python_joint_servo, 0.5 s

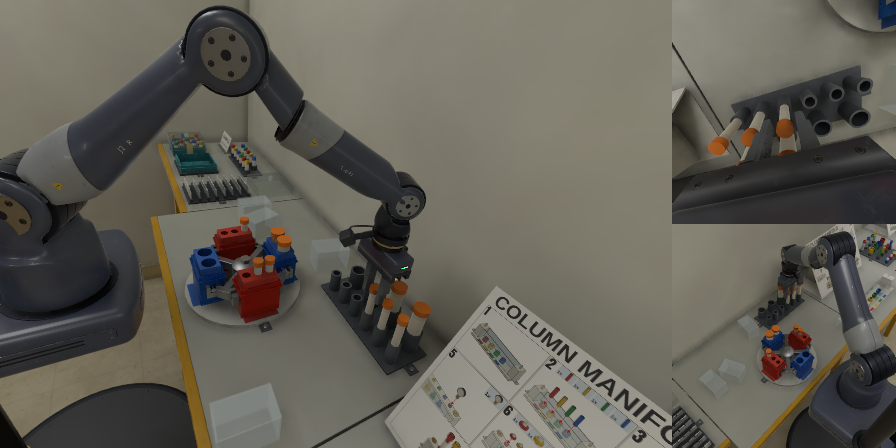R joints 22 56 62 0 62 -22, 586 -214 915, 0 1 -100, 0 100 1, 33. Torso joints 540. Base. Camera 195 -583 1363, 50 70 -50, 85 -50 15
arm.servo_j([0.390, 0.977, 1.084, 0.008, 1.082, -0.391])
arm.gripper.move(0.033)
torso.move(0.540)
base.move(0.000, 0.000, 0.000)

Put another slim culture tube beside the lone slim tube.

arm.servo_j([0.390, 0.978, 1.082, 0.007, 1.086, -0.390])
arm.gripper.move(0.014)
